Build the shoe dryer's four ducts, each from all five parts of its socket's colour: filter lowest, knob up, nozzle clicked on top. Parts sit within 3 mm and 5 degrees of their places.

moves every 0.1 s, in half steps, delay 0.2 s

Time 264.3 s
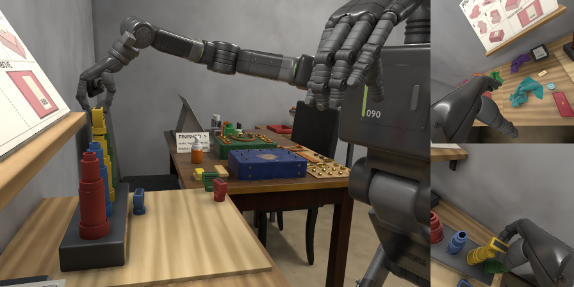C513 R425527462500600500402500478019t513529624i522564625m506564625r490543556l479541551e507492520 L541507351500600500584500555096t515512623i521394624m504394625r487393622l472396602e619493322

R504508500
R503510499
R503510499t505537483
R503510499
R504512500
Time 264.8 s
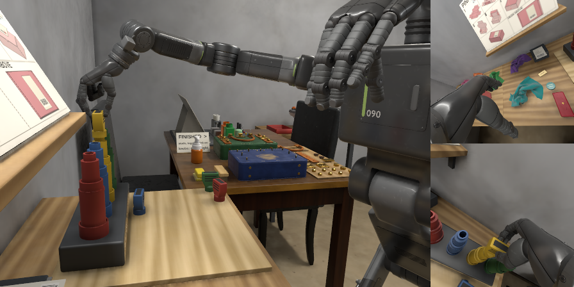C513 R425530462500600499402500479019t513529624i522563625m506564625r490543556l479541551e507493520 L541507351500600500584500555096t515512623i521394624m504394625r487393622l472396602e619493322

R502516501e500498500
R501520503
R501522503
R502522504
R502526504
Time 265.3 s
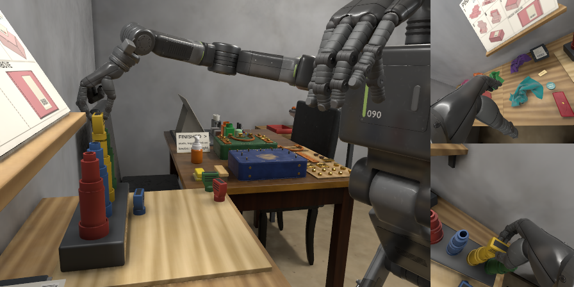C513 R425531462499600499402499479019t513529624i522563625m506564625r490543556l479541551e507493521 L541507350500600500584500555096t515512623i521394624m504394625r487393622l472396602e619494322

R501530505
R500534504t507537483
R499538506
R499538506
hold
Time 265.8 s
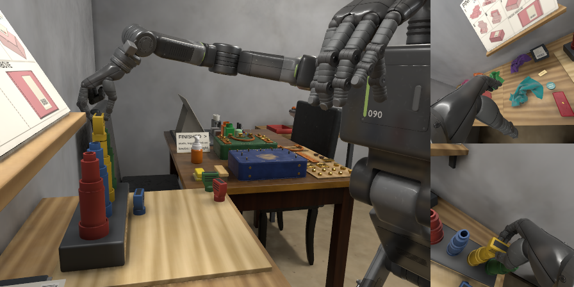C513 R425532462498600499402498479019t513529624i522563625m506564624r490543556l479541551e507493521 L542507350500600500584500555096t515512623i521394624m504394625r487393622l472396602e619494322

hold
hold
R501518503t503520494i499490497m500490497
R502508501t500499500i500499500m500499500
R502502501i500501500m500501500
R503500499t500499500i500502500m500501500
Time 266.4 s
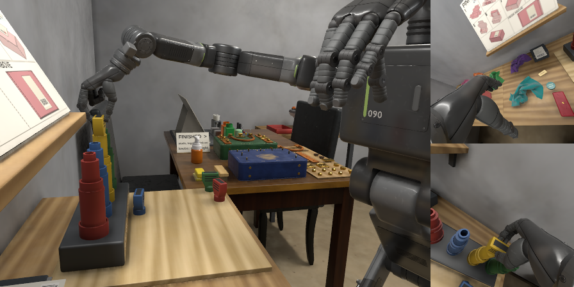C513 R425533462499600499402499479021t514528624i522564625m506564625r490543556l479541551e507494521 L542507350500600500584500555096t515512623i521394624m504394625r487393622l472396602e619494322

R503496499t500499500i500502500m500502500
R504490500t500498500i500503500m500503500
R508470502t501492500i500508500m500509500r500500503l500500502
R513448505i501508500m500509500r500499504l500499503
R530432516502504501500m500506500r500498507l501498506
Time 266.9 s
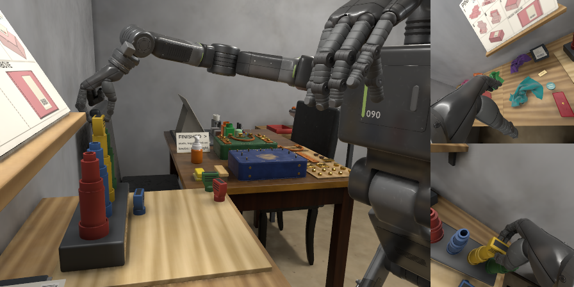C513 R425531462500600500402500479030t513524624i522568625m506569625r490543556l478541551e507493521 L541507350500600500584500555096t515512623i521394624m504394625r487393622l472396602e619494322

R552434529502506501500t501498500l501498505
R575468543500508500500t501500500m501500500r500501503l500500503
R581512548498510499500r500500502l500500502e540512580
R569560541r500500502l500500502
R549590527501506498500
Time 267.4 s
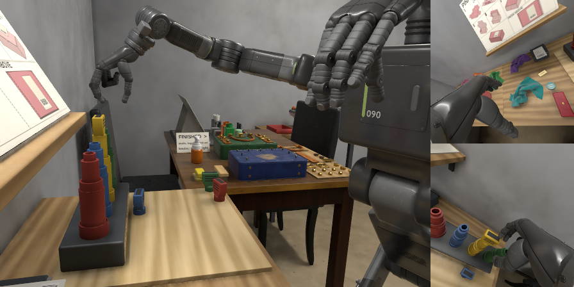C513 R438522470499600500401499484041t515519624i523574626m506575625r490542563l478540558e513492533 L541507350500600500584500555096t515512623i521394624m504394625r487393622l472396602e619493322

R532612517
R522612511r500499501
R516614508500502500500
R514612504
R511614504e499520502
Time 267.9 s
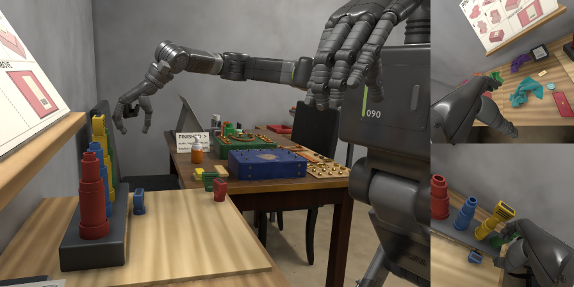C513 R445548475500600500401500487041t515519624i523574626m507575625r490540566l479539559e517500542 L541507350500600500584500555096t515512623i521394624m504394625r487393622l472396602e619493322

R510614503
R506606501
R504598500
R503578499
R504558500
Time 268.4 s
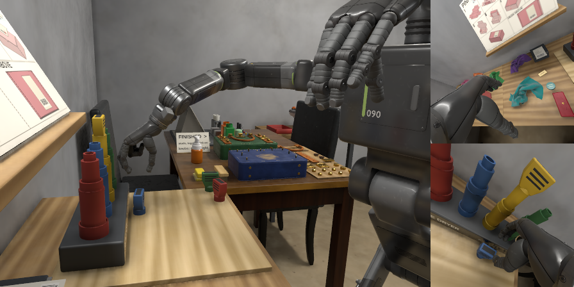C513 R447576476500600500401500488041t515519624i523574626m507575625r490540566l479539559e516505541 L541507351500600500584500555096t515512623i521394624m504394625r487393622l472396602e619493322

R504530500
hold
R503496499
hold
hold
R503508499500502500500t500505500i500495500m500495500
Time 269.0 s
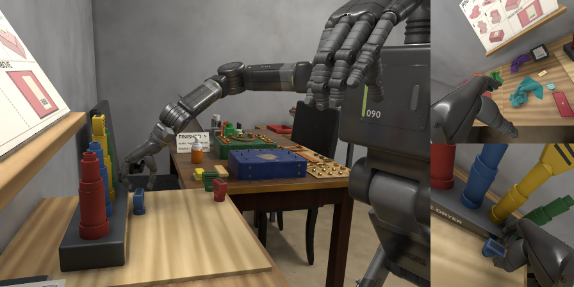C513 R447584476500600500401500488041t515519624i523574626m507575625r490540566l479539559e516508539 L541507351500600500584500555096t515512623i521394624m504394625r487393622l472396602e619493322

R503520499
R503522499500502500500i500495500m500495500
R503512499t500504500i500494500m500495500
R503504499m500495500
R503504499t500504500i500494500m500495500
Rt500504500i500494500m500495500
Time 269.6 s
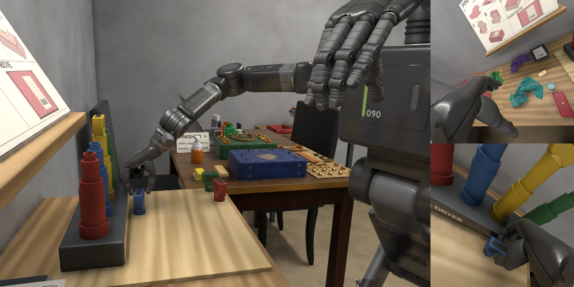C513 R447588476500600500401500489028t515524624i523567626m507568625r490540566l479539559e515509538 L541507350500600500584500555096t515512623i521394624m504394625r487393622l472396602e619493322

Rt500499500i500496500m500498500
Rt501513497i499493498m499494498r500500499l500500499
Rt503528490i498487495m499488495r500500497l500500497
Rt505539483i497482493m499484492l501500497
R503484499i497482493m499484492r500500497
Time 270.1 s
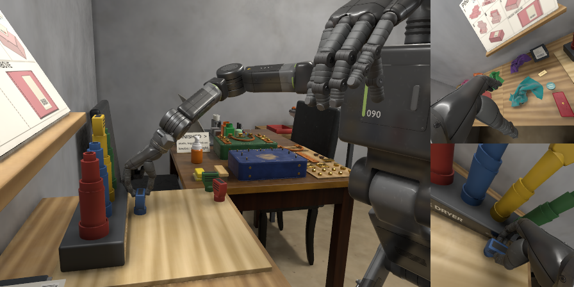C513 R447588476500600500401500489022t515526624i524562626m506564625r490540565l478539559e515509538 L541507350500600500584500555096t515512623i521394624m504394625r487393622l472396602e619493322

R503456499t504537484i497480492m499482492r500500497l501501498e503484507
R502426497l501501498e508472514
R502404497i498479492r500500497l500500498
R500392496m499482491r500500497l500500498
R500382493
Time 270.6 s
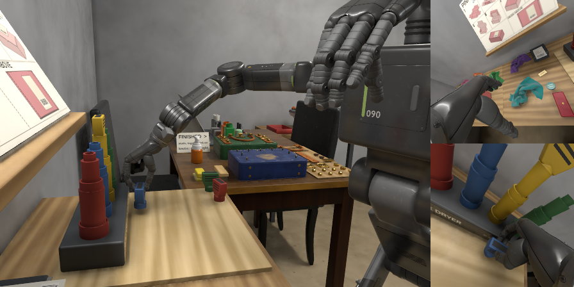C513 R447579475500600500401500489020t515528624i523563626m506563625r490540561l479540555e516505540 L541507351500600500584500555096t515512623i521394624m504394625r487393622l472396602e619494322

R499382490t504537483i496480492r500501498l500501498
R497382486500498500500
R494382483
R493386477500498500500r499501498l500501499e487468478
R488388469500496500500e482462468
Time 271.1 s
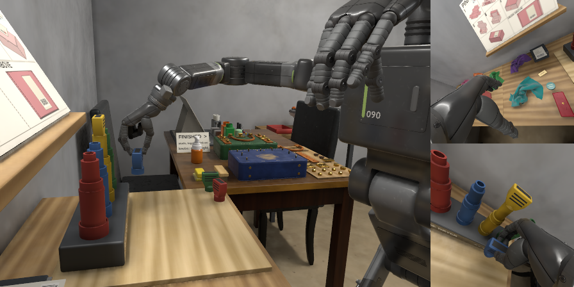C513 R446551473500600500401500488020t515528624i523563626m505563625r490541558l479541552e517500541 L541507351500600500584500555096t515512623i521394624m504394625r487393622l472396602e619494322

R484388460e476456455
R478400447502494501500r500502499
R470418429502494501500
R463440415500492500500
R457462404500492500500
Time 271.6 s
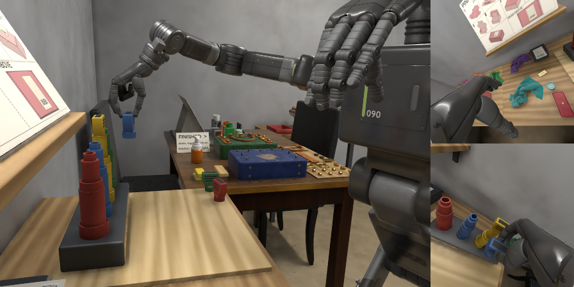C513 R441525464500600500401500485020t515528624i523563626m505563625r490542556l478542551e511490529 L541507351500600500584500555096t515512623i521394624m504394625r487393622l472396602e619493322

R460488408500492500500
R464512416501492503500
R476528443499494502500e484504441
R488534469
R496524491
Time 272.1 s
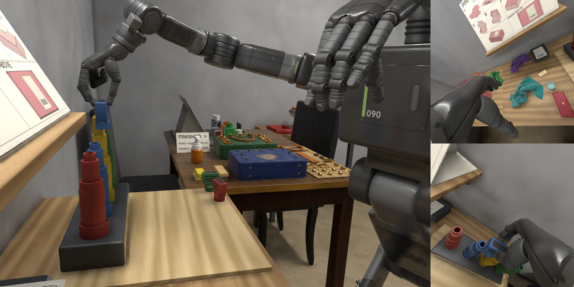C513 R431521442500600500402500478020t515528624i523563626m505563625r490543556l478542551e504488507 L541507350500600500584500555096t515512623i521394624m504394625r487393622l472396602e619493322

R503512499
hold
hold
hold
R500498500t503537484
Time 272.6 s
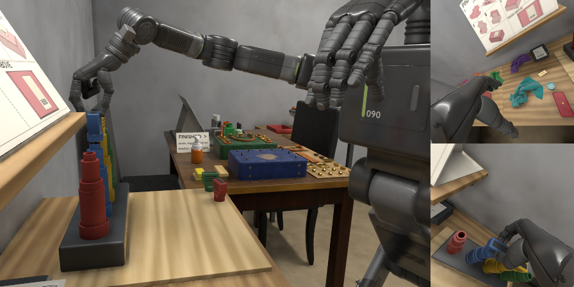C513 R430526440500600500403500477020t515528624i523563626m505563625r490543556l478542551e504489506 L541507350500600500583500555096t515512623i521394624m504394625r487393622l472396602e619493322

R496500500500504500500
R493502500
R497502501500504500500
R500500500
R503498499
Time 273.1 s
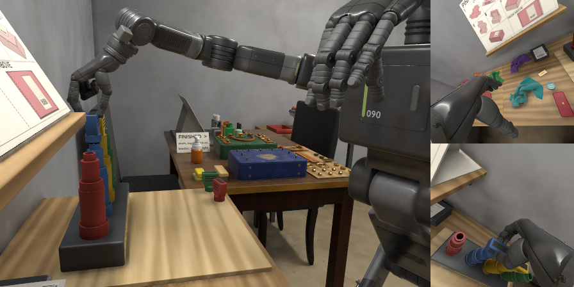C513 R429527440500600500402500479020t515528624i523563626m505563625r490543556l478542551e503489505 L541507350500600500584500555096t515512623i521394624m504394625r487393622l472396602e619493322

R503500499
R504504500
R504508500
R502508501
R502512501
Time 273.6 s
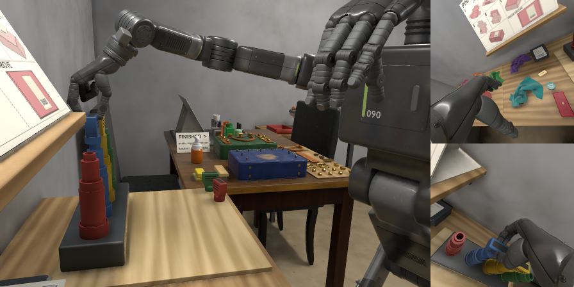C513 R429528440500600500402500480020t514528624i523563626m505563625r490543556l478542551e503490505 L541507350500600500584500555096t515512623i521394624m504394625r487393622l472396602e619493322

R502516501
R502520501
R503524502
R503528502503500499500
R502532504
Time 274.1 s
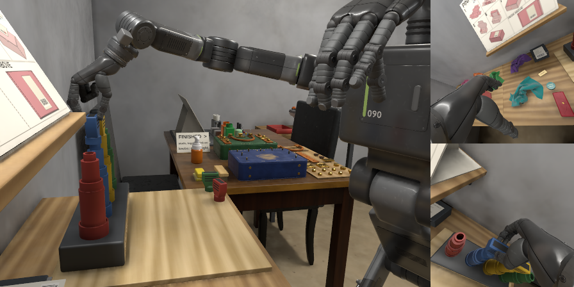C513 R429528439499600499402499480019t514529624i523563626m505563625r490543556l478542551e503490505 L542507350500600500584500555096t515512623i521394624m504394625r487393622l472396602e619494322

R502536504t505537484
R502540504
R502544504
R502548504
R502552504
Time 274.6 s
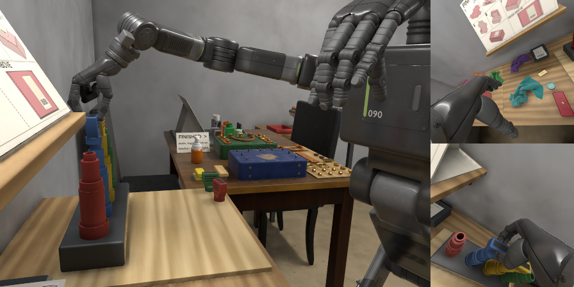C513 R429528439498600499402498480019t514529624i523563626m505564625r490543556l478542551e503491506 L542507350500600500584500555096t515512623i521394624m504394625r487393622l472396602e619494322

R499542502
R501530505
hold
hold
hold
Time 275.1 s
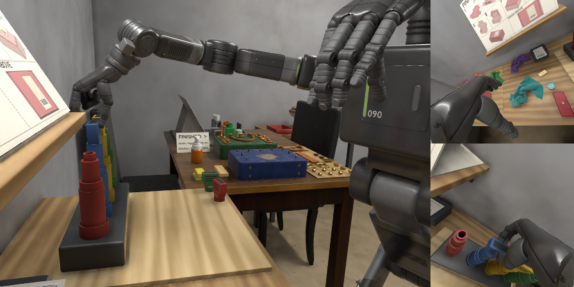C513 R430532439498600499402498480019t514528624i523562625m505563624r490543556l478542551e503492507 L542507350500600500584500555096t515512623i521394624m504394625r487393622l472396602e619494322

R502518501t504533487i498483494m500485494
R504506500t502514496i499493498m500493498
R504502500t500499500i500501500m499500500
R504500500t500499500m500501500
R504498500t500499500i500502500m500502500
R504494500t500499500i500502500m500502500
